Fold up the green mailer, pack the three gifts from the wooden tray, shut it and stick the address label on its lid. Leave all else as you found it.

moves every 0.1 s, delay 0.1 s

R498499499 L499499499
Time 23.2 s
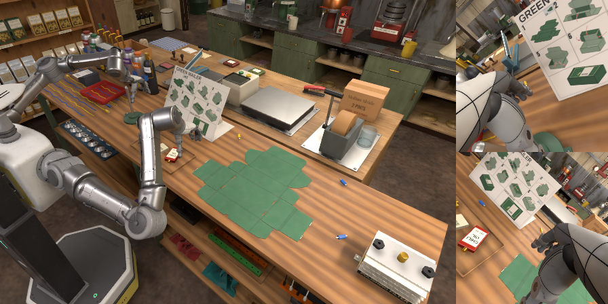C541 R459681468500600500543500590104t509490633i525612635m507613635r489613631e436686378 L380693590500600500457500410104t509510633i525388635m507387635r489387631e280646571

R498497499 L499497499
R499493500e500493500 L498493499e502495500
R499487500e500487500 L498488499e502489500
R498481499e500482500 L498482500e502484500
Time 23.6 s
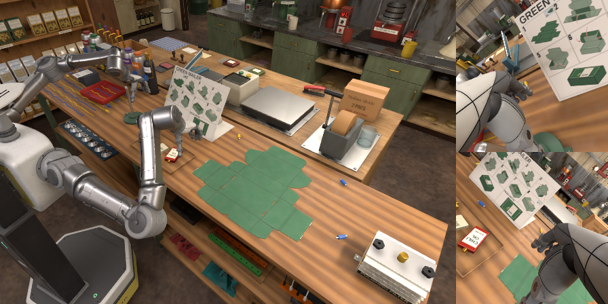C541 R459679468500600500543500590104t509490633i525612635m507613635r489613631e436684378 L380690590500600500457500410104t509510633i525388635m507387635r489387631e280643571

R498477499e500479501 L498477500e502481499
R498473499e501475502 L499472499e502478498
R498475500e501476502 L499475499e503479499
R499476500e501477501 L499477499e502479499
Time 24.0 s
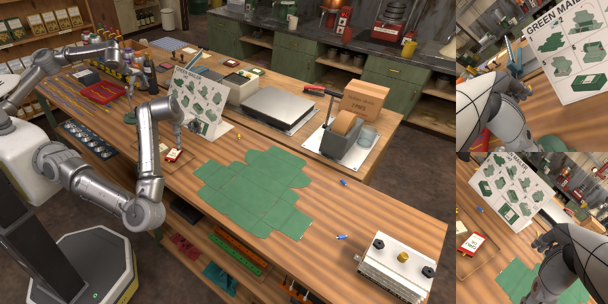C541 R458669468500600500543500590104t509490633i525612635m507613635r489613631e436674379 L380680590500600500457500410104t509510633i525388635m507387635r489387631e281634570

R499479500e500479500 L498479500e502481500
R498479499e500479500 L498478500e502481500
R498478499e500479500 L498478499e502480500
R498476499e500477500 L499477499e502479499
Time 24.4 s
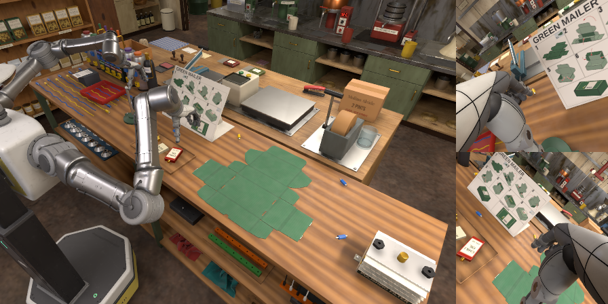C541 R459660468500600500543500590104t509490633i525612635m507613635r489613631e436665379 L380671590500600500457500410104t509510633i525388635m507387635r489387631e281625570

R499478499e500478500 L499479499e502480499
R499478499e500479501 L498479500e502481500
R498478500e500478501 L498478500e502480500
R498478500e500478500 L498478500e502480500
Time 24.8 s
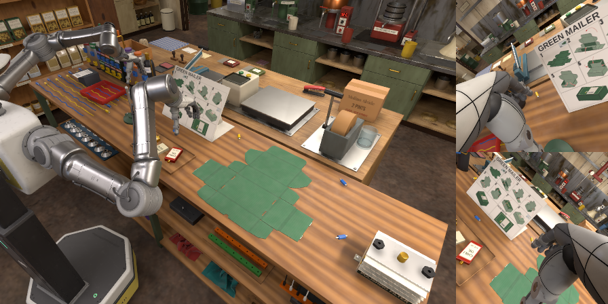C541 R459651468500600500543500590104t509490633i525612635m507613635r489613631e436656379 L380662590500600500457500410104t509510633i525388635m507387635r489387631e280616570

R498477499e500477500 L499477499e503479499
R498476499e500477500 L499476499e503479499
R498477499e500478500 L498477499e502480500
R499477500e500477501 L498477499e502479500
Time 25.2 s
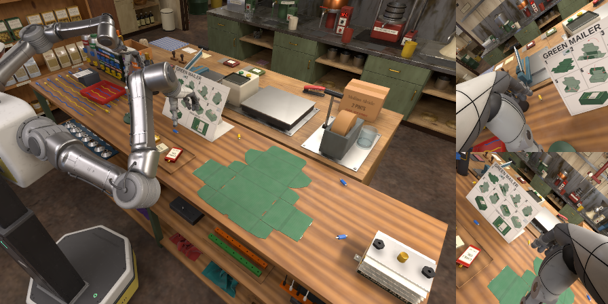C541 R459642468500600500543500590104t509490633i525612635m507613635r489613631e436649379 L380654590500600500457500410104t509510633i525388635m507387635r489387631e281609570

R498477500e500477500 L498478500e502479500
R498480499e499479499 L499480499e503480500
R498486499e499484499 L498486499e502485500
R499492499e500491500 L498492499e502493500
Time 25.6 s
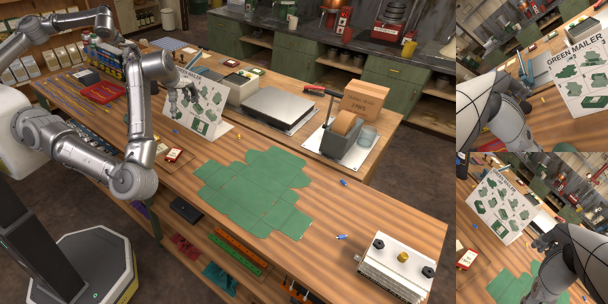C541 R459634468500600500543500590104t509490633i525612635m507613635r489613631e436640379 L380646590500600500457500410104t509510633i525388635m507387635r489387631e281600571

hold
hold
R498498500
hold
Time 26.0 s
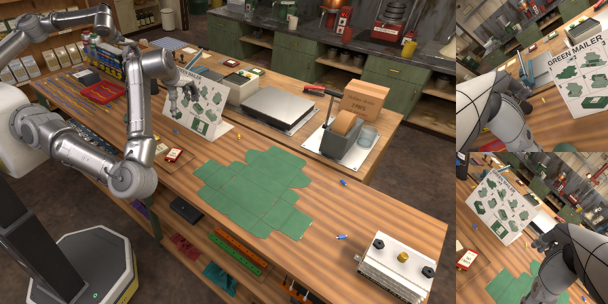C541 R459633468500600500543500590104t509490633i525612635m507613635r489613631e436638378 L380645590500600500457500410104t509510633i525388635m507387635r489387631e280598571

hold
B500499500
B499496499
B498490498
B497485497
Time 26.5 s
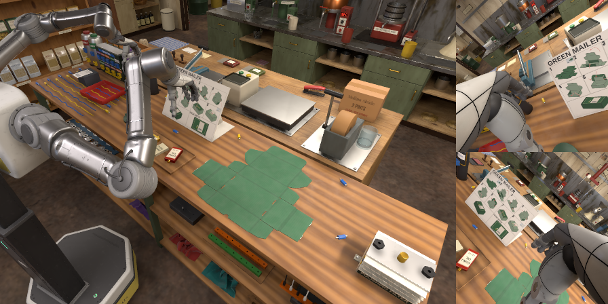C541 R459633468500600500543500590104t509490633i525612635m507613635r489613631e436638378 L380645590500600500457500410104t509510633i525388635m507387635r489387631e281598570

B496480496
B495475495
B494470494
B493466493
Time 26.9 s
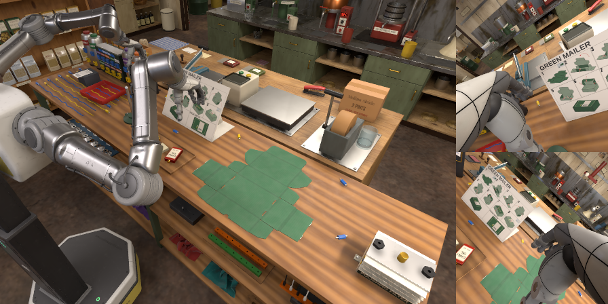C541 R466633461500600500544500590104t509490633i525612635m507613635r489613631e442638371 L389645583500600500456500410104t509510633i525388635m507387635r489387631e290598565

B492461493
B491457492
B490453491
B489450490
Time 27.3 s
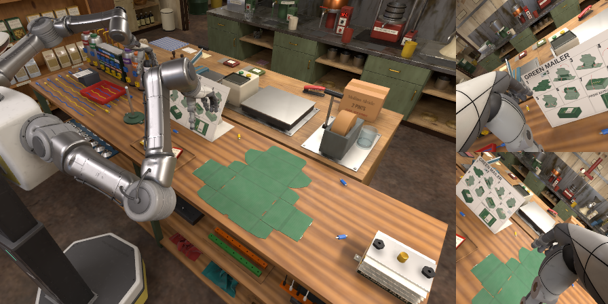C541 R479633448500600500546500589104t509490633i525612635m507613635r489613631e454638358 L404645572500600500454500411104t509510633i525388635m507387635r489387631e305598555

B489446489
B488443489
B488441488
B487439488
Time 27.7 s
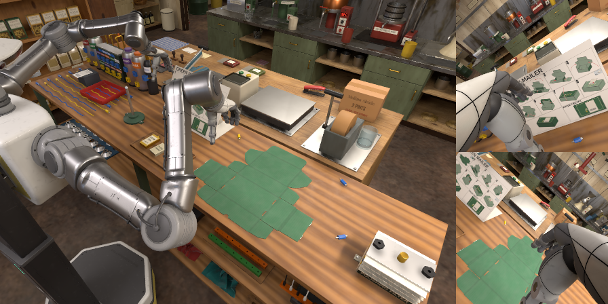C541 R498633427500600500549500587104t509490633i525612635m507613635r489613631e469638339 L427645554500600500451500413104t509510633i525388635m507387635r489387631e327598541

B487437487
B487436487
B486434487
B486434487
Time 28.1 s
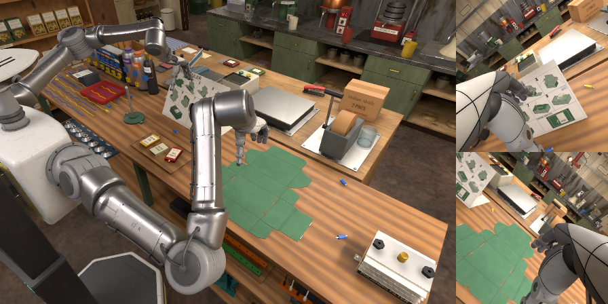C541 R521633400500600500552500585104t509490633i525612635m507613635r489613631e491638310 L456645529500600500448500415104t509510633i525388635m507387635r489387631e358598518

B486433487
B486434487
B486434487
B487436487
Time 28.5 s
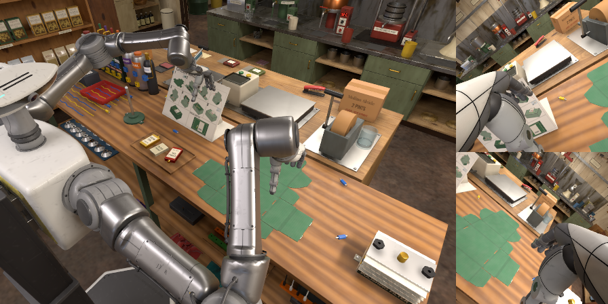C541 R540633377500600500555500583104t509490633i525612635m507613635r489613631e505638291 L479645508500600500445500417104t509510633i525388635m507387635r489387631e378598503

B487437488
B487439488
B487441488
B488444489
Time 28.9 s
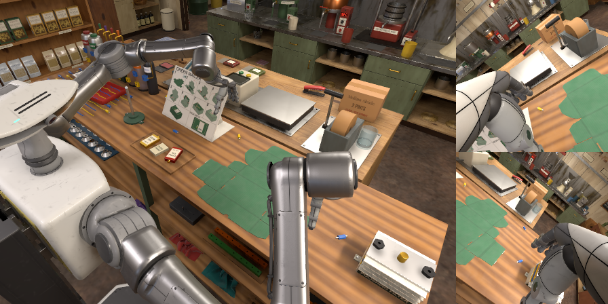C541 R562633348500600500559500581104t509490633i525612635m507613635r489613631e524638261 L506645482500600500441500419104t509510633i525388635m507387635r489387631e407598478

B489447490
B490450490
B491454491
B491457492
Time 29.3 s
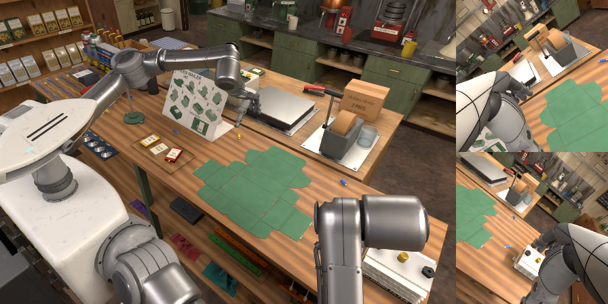C541 R575633328500600500561500579104t509490633i525612635m507613635r489613631e534638245 L523645463500600500439500421104t509510633i525388635m507387635r489387631e421598466

B492461492
B493466493
B494471494
B495475495
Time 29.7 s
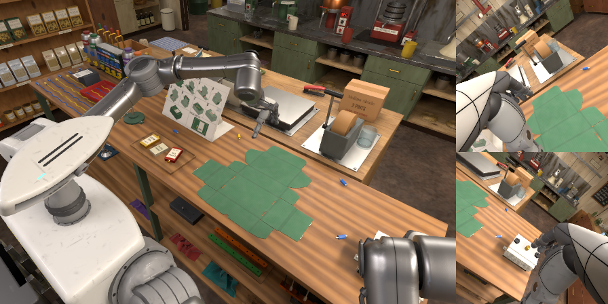C541 R586633311500600500563500578104t509490633i525612635m507613635r489613631e543638229 L537645448500600500437500422104t509510633i525388635m507387635r489387631e435598452

B496480496
B497485497
B498490498
hold
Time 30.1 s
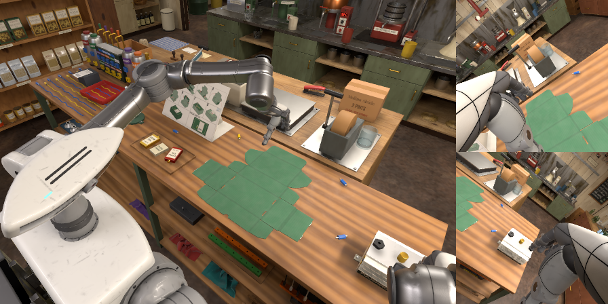C541 R592633302500600500564500577104t509490633i525612635m507613635r489613631e548638221 L544645439500600500436500423104t509510633i525388635m507387635r489387631e443598445

hold
hold
L498499500
L500500496498499499500
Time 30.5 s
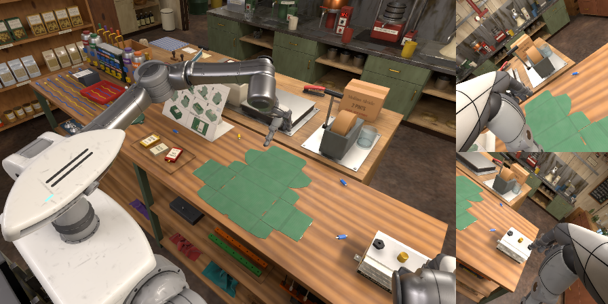C541 R592633302500600500564500577104t509490633i525612635m507613635r489613631e548638220 L545645439500600500436500423104t509510633i525388635m507387635r489387631e444598444

L502501490494498497500
L503503484488497495500e501507502
L504504479482496493500e501509503
L506503473477493491500e500512504
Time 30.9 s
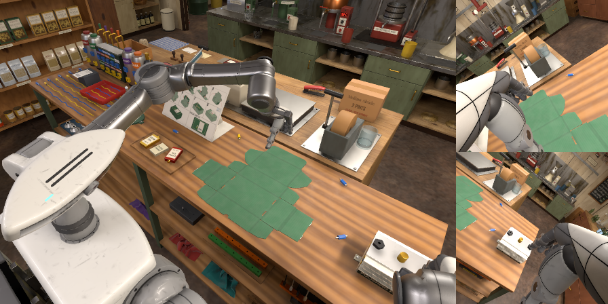C541 R592633301500600500564500577104t509490633i525612635m507613635r489613631e548638220 L547646433505599488439493421104t509510633i525388635m507387635r489387631e444600445

L508500467471491490500e499515505
L509494463465488489500e498518507
L510487462458485489500e497520508
L510478464452482491500e495524509
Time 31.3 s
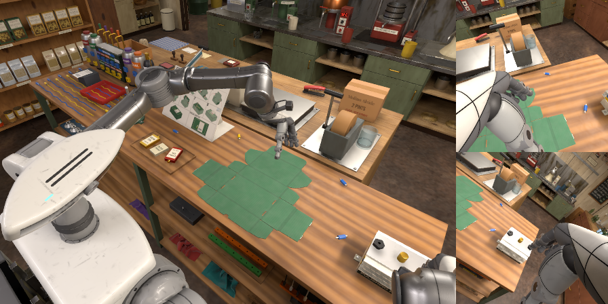C541 R592633301500600500564500577104t509490633i525612635m507613635r489613631e548638220 L551645420521587455446471421104t509510633i525388635m507387635r489387631e443604447

L511468469447479492500e494526509
L511459478441476495500e494530509
L511452491436474498500e492532509
L510447508430473502500e490533509
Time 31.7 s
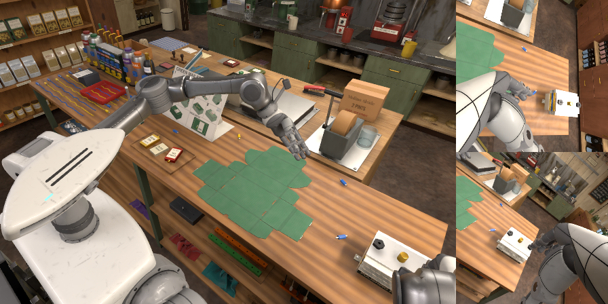C541 R592633301500600500564500577104t509490633i525612635m507613635r489613631e548638220 L558631405549533419461425446104t509510633i525388635m507387635r489387631e440614451

L509446527426472506500e488534509
L507451547422473510500e489535508
L504461562419476512500e488538506
L504476571417479512500e490541503
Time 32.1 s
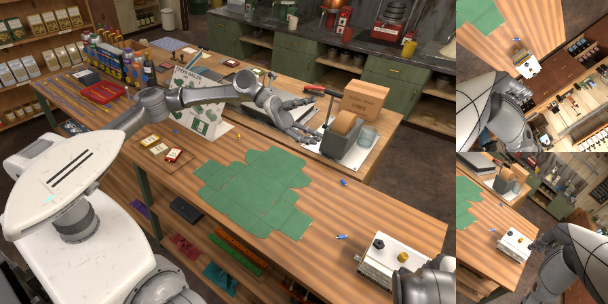C541 R592633301500600500564500577104t509490633i525612635m507613635r489613631e548638220 L564604419582458460475412541104t509510633i525388635m507387635r489387631e433630455

L504495573417482512500e494543500
L504516572417483514500e494542498
L499536575415484516500e490541498
L485545579417485516500
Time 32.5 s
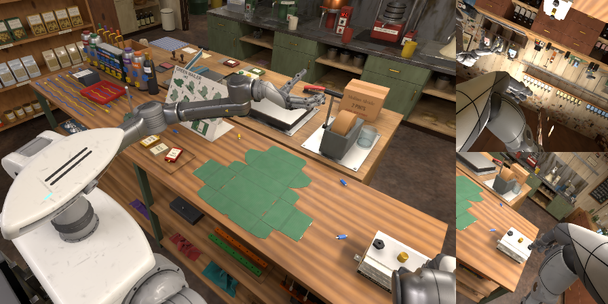C541 R592633301500600500564500577104t509490633i525612635m507613635r489613631e548638220 L567604449591467526468486594104t509510633i525388635m506387635r489387631e430641455

L469545578421486514500
L458540571427486511500e467518507
L454539560431485508500e466513507
L453541551435484507500
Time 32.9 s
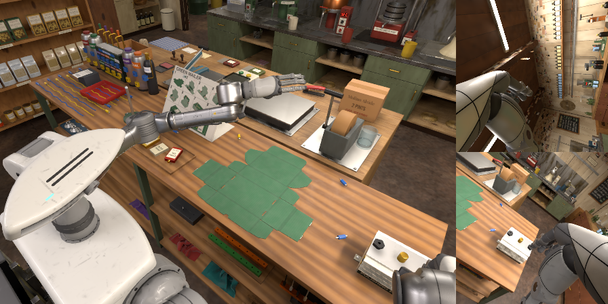C541 R592633301500600500564500577104t509490633i525612635m507613635r489613631e548638220 L554627484581540543444574538104t509510633i525388635m506387635r489387631e415652458

L452554546442481508500
L450575539458480515500e471524498
L449592531475481522500e474530494
L449592521487485525500e479530492
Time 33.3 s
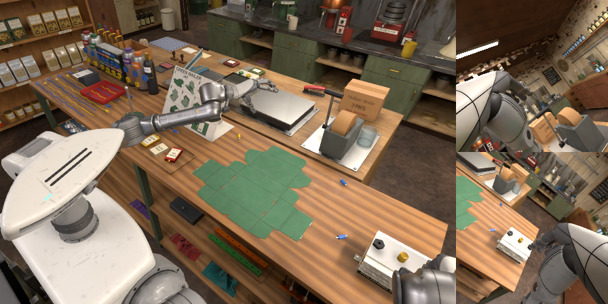C541 R592633301500600500564500577104t509490633i525612635m507613635r489613631e548638220 L533655501563575519433566466104t509510633i525388635m506387635r489387631e402662458

L449586512491489526500e481528491
L451573505493492524500e484522492
L455561500494494521500e486519492
L459550498494496518500e489515493
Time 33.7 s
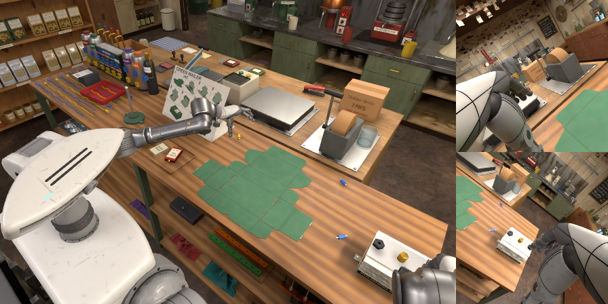C541 R592633301500600500564500577104t509490633i525612635m507613635r489613631e548638220 L512690505532594515422535448104t509510633i525388635m506387635r489387631e394672454

L466539497495497515500e492512494
L474527497496498511500e495508496
L483517497498499507500e497505498
L491508499499500504500e500502499
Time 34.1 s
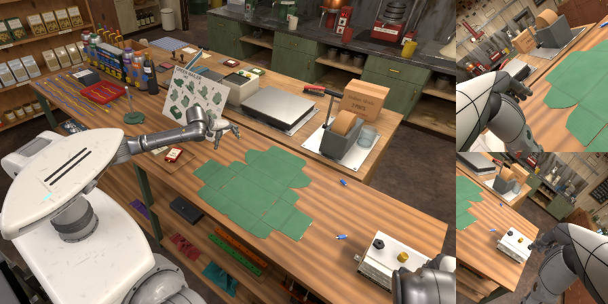C541 R592633301500600500564500577104t509490633i525612635m507613635r489613631e548638220 L499706503514599508420516443104t509510633i525388635m506387635r489387631e390676452

Le502500500
hold
hold
hold
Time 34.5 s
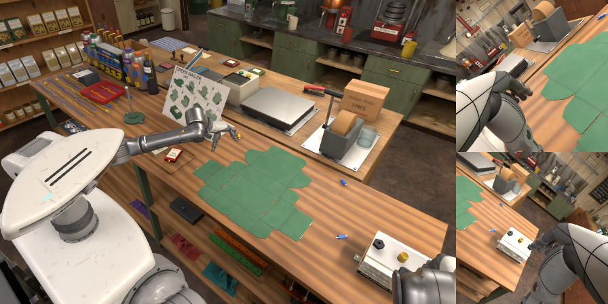C541 R592633301500600500564500577104t509490633i525612635m507613635r489613631e548638220 L497707503511599508419514443104t509510633i525388635m506387635r489387631e390676452

hold
L498499499
L497498499
hold
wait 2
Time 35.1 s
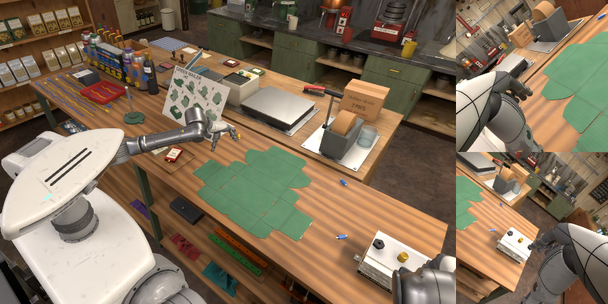C541 R592633301500600500564500577104t509490633i525612635m507613635r489613631e548638220 L497707503511599508419514443104t509510633i525388635m506387635r489387631e390676452

R499499500
R500501501501500500500
R503504503502501501500e503503504
R507508506503502502500e505507506
R511512510504503503500e506510507
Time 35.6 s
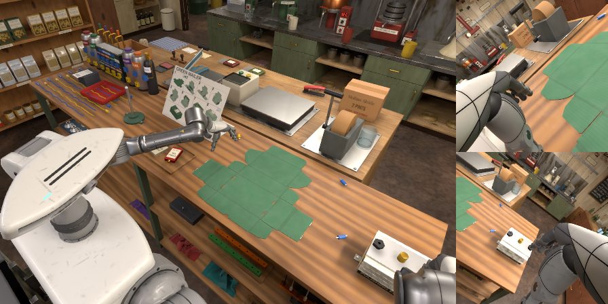C541 R594635303498600502565500576104t509490633i525612635m507613635r489613631e549640221 L497707503511599508419514443104t509510633i525388635m506387635r489387631e390676452

R513517514505503504500e508514510
R516520518506503504500e509517512
R518524523506503504500e511520516
R519527528506504505500e513522520
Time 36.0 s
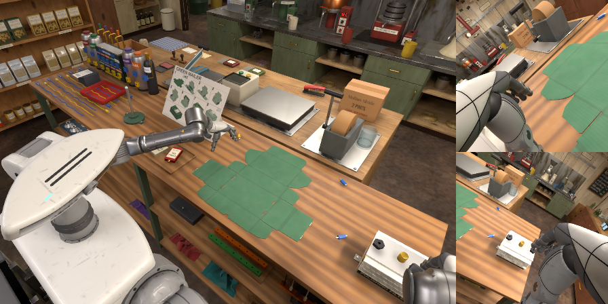C541 R600642309492599509568499574104t509490633i525612635m507613635r489613631e551645224 L497707503511599508419514443104t509510633i525388635m506387635r489387631e390676452

R519531536507504505500e515524525
R518534543507503505500e516525529
R515536550506502504500e518523534
R512537557505501504500e518524538
